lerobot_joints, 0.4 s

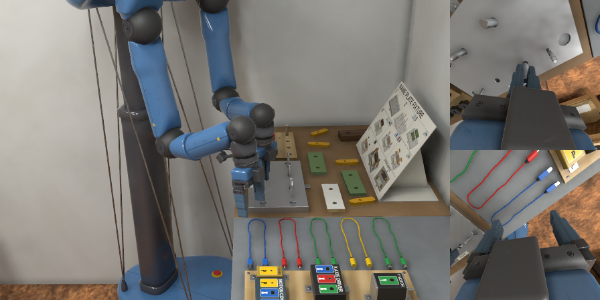R joints 16 8 112 0 -112 -14, 475 -330 138, 13 -4 -99, -4 -100 3, 94. L joints -41 9 97 0 -107 21, 388 -54 67, 0 0 -100, -34 -94 0, 11. Torso joints 773. Base. Camera 1046 -1546 964, -42 79 -44, 89 46 -3
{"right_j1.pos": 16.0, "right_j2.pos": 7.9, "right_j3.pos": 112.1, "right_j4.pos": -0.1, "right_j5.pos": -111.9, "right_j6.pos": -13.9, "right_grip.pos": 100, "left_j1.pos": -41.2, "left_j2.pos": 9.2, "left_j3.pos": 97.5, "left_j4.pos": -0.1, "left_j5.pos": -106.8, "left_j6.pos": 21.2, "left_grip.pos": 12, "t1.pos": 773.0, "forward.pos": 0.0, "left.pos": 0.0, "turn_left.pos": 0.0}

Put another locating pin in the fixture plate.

{"right_j1.pos": 16.0, "right_j2.pos": 7.9, "right_j3.pos": 112.1, "right_j4.pos": -0.1, "right_j5.pos": -111.9, "right_j6.pos": -13.9, "right_grip.pos": 100, "left_j1.pos": -41.3, "left_j2.pos": 9.0, "left_j3.pos": 96.2, "left_j4.pos": -0.1, "left_j5.pos": -105.3, "left_j6.pos": 21.3, "left_grip.pos": 0, "t1.pos": 773.0, "forward.pos": 0.0, "left.pos": 0.0, "turn_left.pos": 0.0}
